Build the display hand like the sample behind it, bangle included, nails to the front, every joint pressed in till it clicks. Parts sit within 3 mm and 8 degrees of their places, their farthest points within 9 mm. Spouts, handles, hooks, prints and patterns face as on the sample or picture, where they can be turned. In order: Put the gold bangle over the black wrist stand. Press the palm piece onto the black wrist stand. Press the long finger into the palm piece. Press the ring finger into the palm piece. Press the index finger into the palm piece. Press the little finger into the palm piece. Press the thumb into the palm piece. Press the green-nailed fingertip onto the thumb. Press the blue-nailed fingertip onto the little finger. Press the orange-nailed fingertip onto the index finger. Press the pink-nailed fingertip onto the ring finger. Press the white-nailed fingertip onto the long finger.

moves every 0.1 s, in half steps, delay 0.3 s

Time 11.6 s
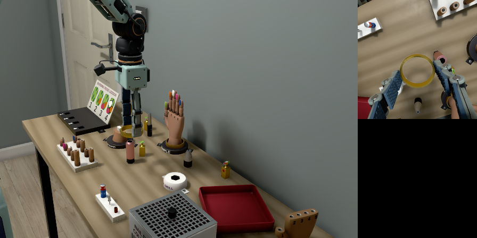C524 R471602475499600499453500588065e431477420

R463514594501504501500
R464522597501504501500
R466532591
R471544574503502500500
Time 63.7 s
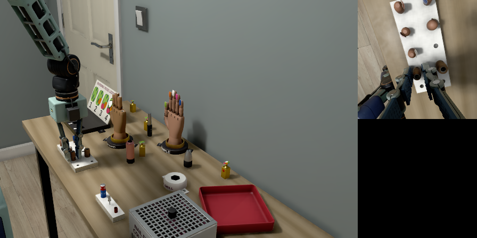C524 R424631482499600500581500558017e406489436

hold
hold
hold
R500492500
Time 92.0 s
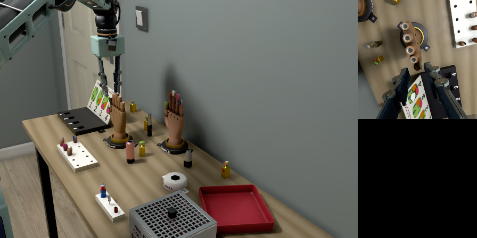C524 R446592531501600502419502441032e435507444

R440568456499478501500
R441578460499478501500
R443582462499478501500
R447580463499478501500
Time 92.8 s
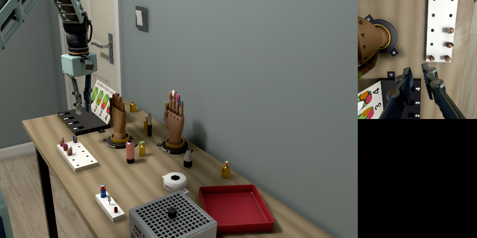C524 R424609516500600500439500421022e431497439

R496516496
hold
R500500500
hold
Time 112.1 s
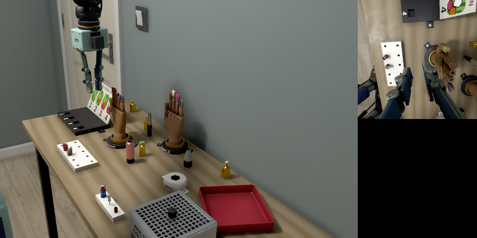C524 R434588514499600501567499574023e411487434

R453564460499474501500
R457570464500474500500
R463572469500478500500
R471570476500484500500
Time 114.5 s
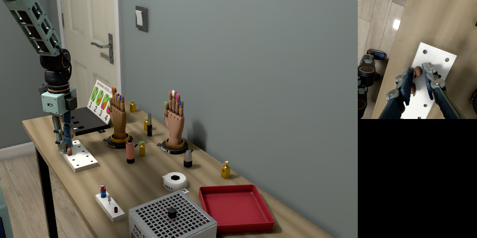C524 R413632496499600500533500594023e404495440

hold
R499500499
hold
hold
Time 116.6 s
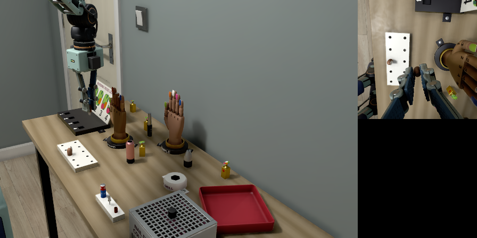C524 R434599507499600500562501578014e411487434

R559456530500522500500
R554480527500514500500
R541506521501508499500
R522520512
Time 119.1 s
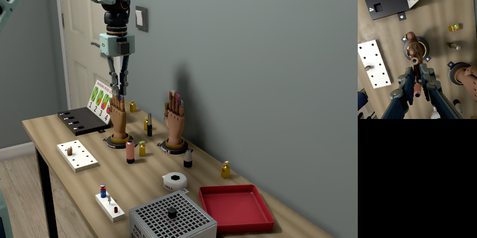C524 R456591518500600501581500559014e421496441

R497534494
R500502503500500500500
hold
hold
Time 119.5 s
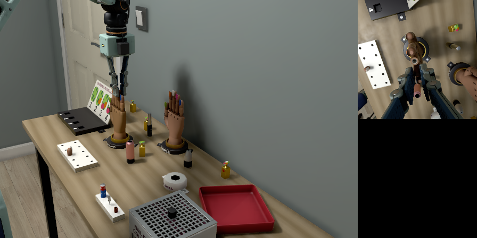C524 R456591518500600502581499559014e421496441

hold
hold
hold
R500504503500500500516
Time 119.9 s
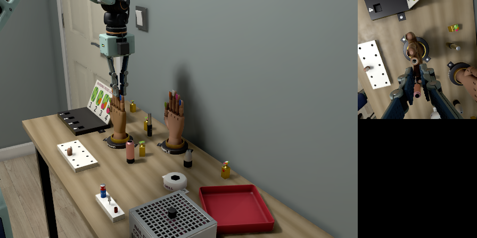C524 R456591518500600502581499559014e421496441

hold
R501502501
hold
R501494499
R500482500
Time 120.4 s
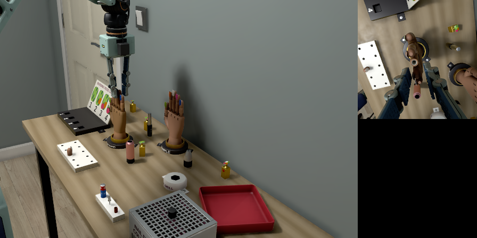C524 R456592519500600501581499559030e421496441

R499466499499500501495
R494448495
R487444488
R469466475
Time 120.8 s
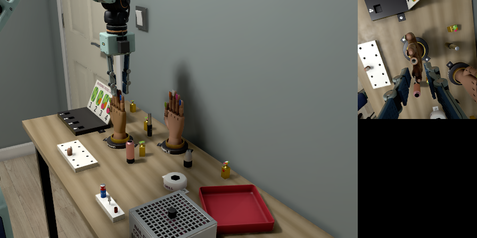C524 R456589518500600502581499559030e421496440

R450496460500502500500
R438528452
R432550447497502500500
R432564447497504500500
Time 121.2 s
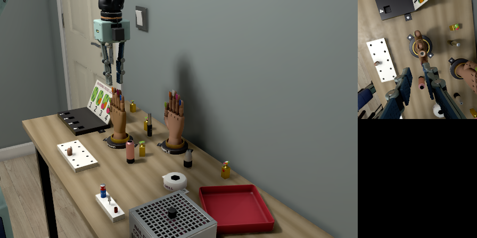C524 R451580514499600501581500559025e419490436

R435568449
R440568453499504501500
R441572455
R444578457499502501500
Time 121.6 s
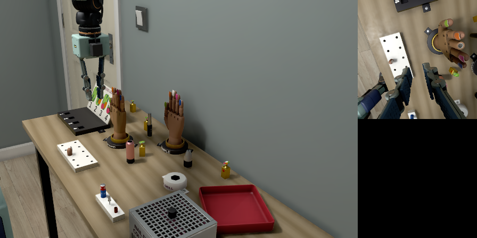C524 R436592503500600501582500557025e410482430

R450582460499502501500
R463578472500502500500
R473572479499502499500
R485550489
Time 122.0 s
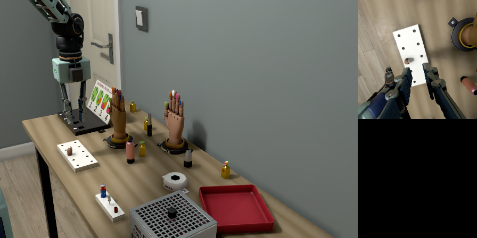C524 R424608493499600500583501555025e405482429

R496530496
R500512500
R500504500
hold
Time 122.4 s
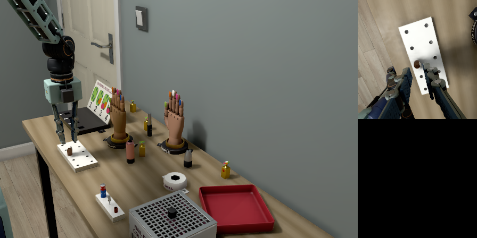C524 R419621490499600499584501554025e402486433

hold
R503506500
R503514500501502501500
R501522501
R500526500
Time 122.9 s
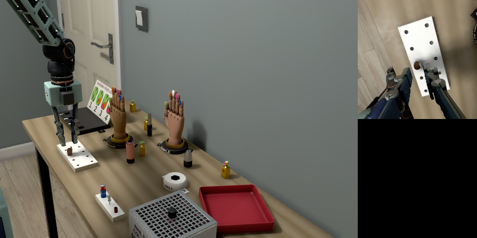C524 R419623489499600499584501554025e402487434

R499526499
R499526499
R500520500
R500512500
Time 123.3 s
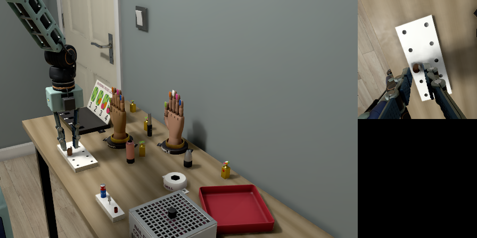C524 R419628489499600500585501553025e403489436

R501506501
hold
R500500500
R500498500500500500476
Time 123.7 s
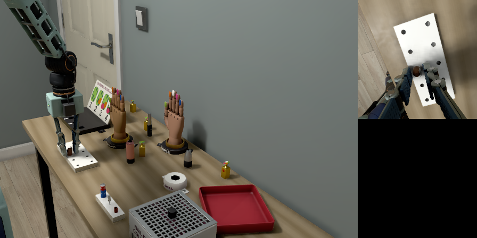C524 R419631489499600500585501553025e403492438

hold
R500500500
hold
hold
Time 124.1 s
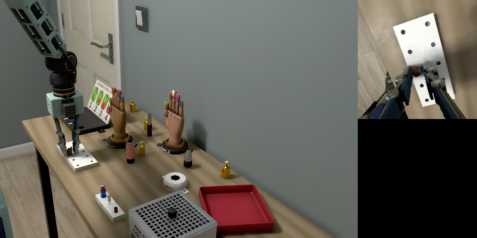C524 R419631489499600500585501553020e403492438

hold
hold
hold
R501492501
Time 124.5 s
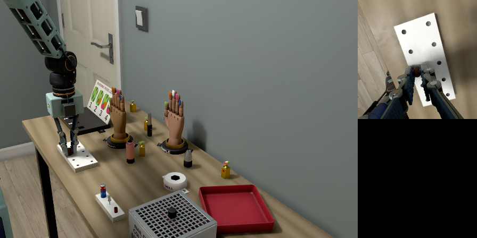C524 R419631489498600500584502553015e403492438

R501480501
R503460503501494499500
R506446505500484497500
R506438505499464499500
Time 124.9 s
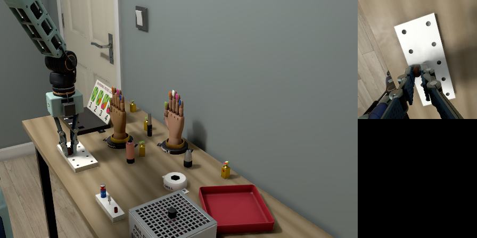C524 R419630489498600500585502553014e403492438

R509438511499444501500
R513444512499434501500
R516452515500428500500
R515456516500428500500
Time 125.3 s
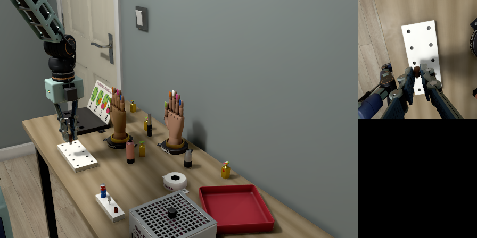C524 R420618491499600500572500569014e403486433

R516458518499426499500
R519460520500426500500
R522462520500426500500
R524464522500428500500
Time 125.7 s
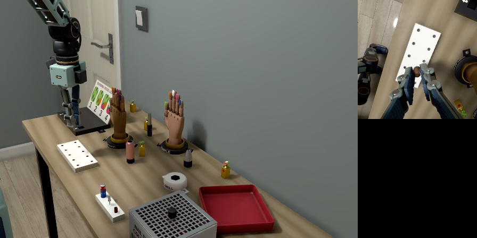C524 R423608494499600500527500596014e410481428

R524464524500426500500
R524466524500426500500
R524468524500426500500
R525470526500426500500
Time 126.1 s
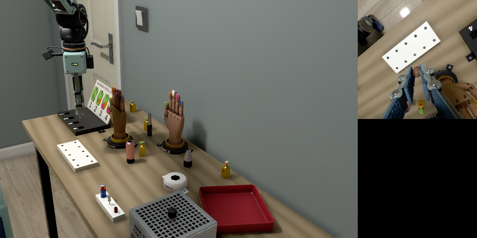C524 R428599499500600500471500596014e416480427

R527472527500426500500
R528472528499426501500
R528472528499426501500
R528474528500428500500
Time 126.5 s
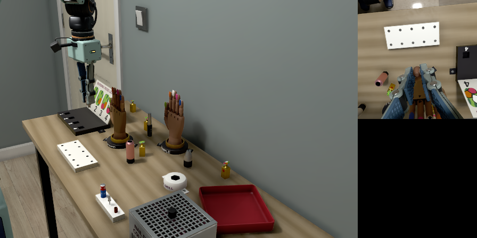C524 R434592504500600500424500566014e423481427

R528474528500426500500
R528474528501426501500
R530478530501426501500
R534478534500428500500
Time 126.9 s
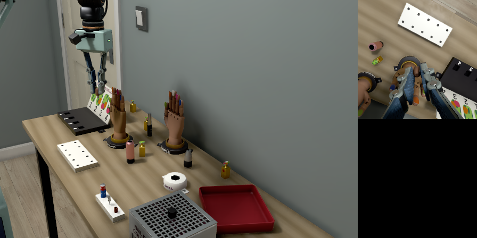C524 R440586510500600500401500515014e429484429

R537484536500434500500
R536502535500450500500
R531520531501466499500
R518528519501480499500
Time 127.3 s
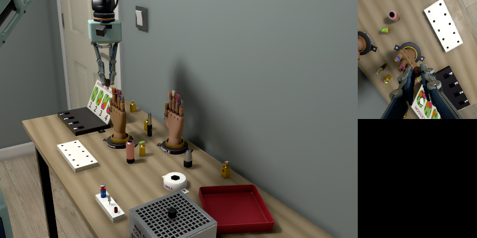C524 R448580517499600500408499461014e436490432

R506526508
R500514500500498500500
hold
R500500500
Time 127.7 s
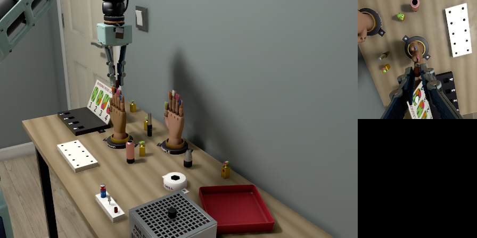C524 R453584523499600500419499441014e440498437

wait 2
R497502500
hold
R499504499503500500500
R500506500
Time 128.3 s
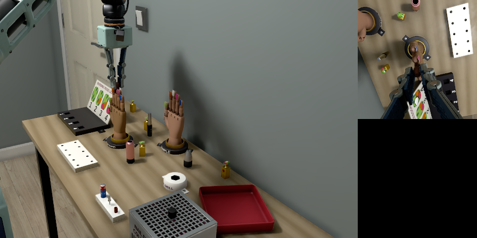C524 R453586523499600500419499441014e440499438

R500504500
R500506500
R499508499
R500510497
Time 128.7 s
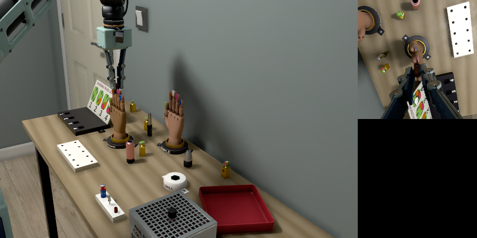C524 R453587523499600501419500441014e440498437

R500514497
R499514499
R499512499
R499516499
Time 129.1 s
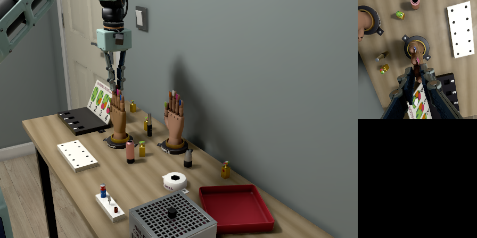C524 R453588522499600501419500441014e440499437

R500518497
R500524497
R498528496
R498534496496500502500
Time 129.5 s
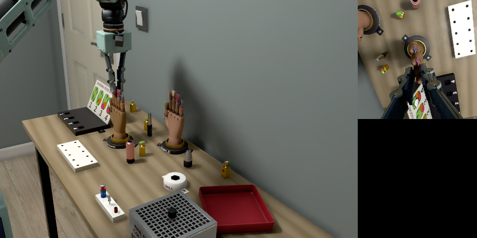C524 R453589522500600502419501441014e440499437

R500502503499500501500
hold
R500502503500500500500
hold
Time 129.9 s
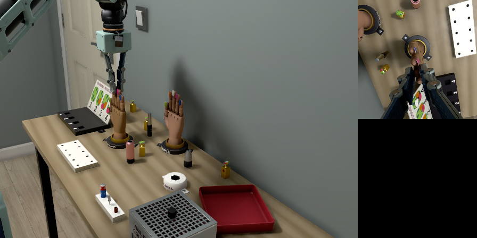C524 R453589522500600502419501441014e440499437

hold
hold
R500500500500500500500
hold
hold
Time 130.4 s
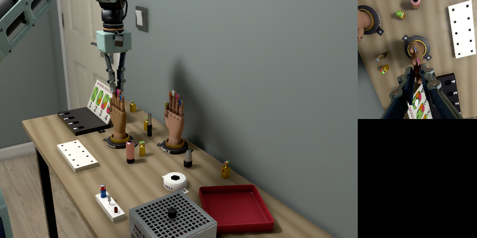C524 R453589522500600501419501441014e440499437

hold
R501500501500500500516
hold
hold
hold
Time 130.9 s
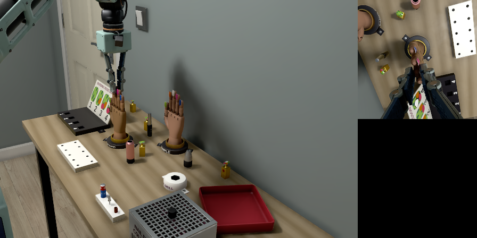C524 R453589522500600501419501441014e440498437

R499498499
R500490500
R499478499500500500510
R496462496
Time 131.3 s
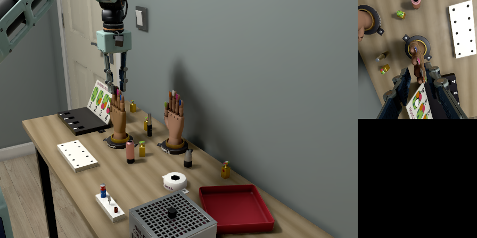C524 R453589523500600501419501441031e440498437

R488454489
R468462473
R448480456499498501500
R434492445
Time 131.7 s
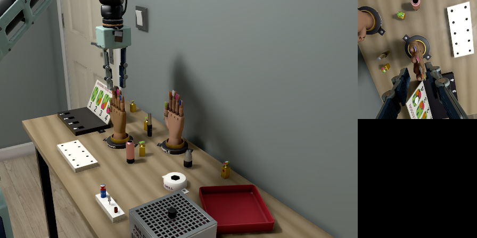C524 R452584522500600501419501441038e439497436

R432500441
R438502446499500501500
R448502456
R465502471
